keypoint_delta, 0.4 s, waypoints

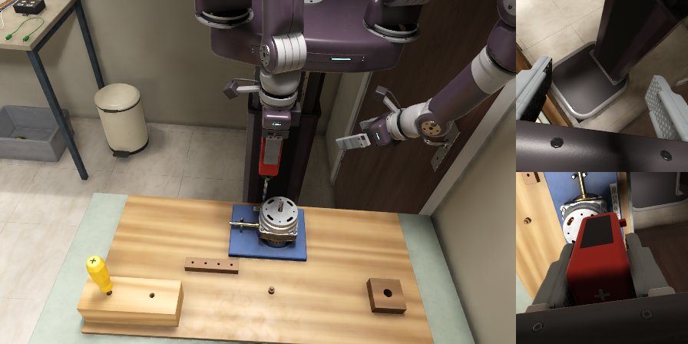R 65 527 552, 1 100 -1, 1 1 100, 46. L 290 601 698, -49 71 51, 72 -1 70, 94. Base. Camera 800, 5 73 68, 100 -7 0

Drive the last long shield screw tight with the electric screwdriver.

R501505502501500510501500490 L500500501500500500500500499 B500500500
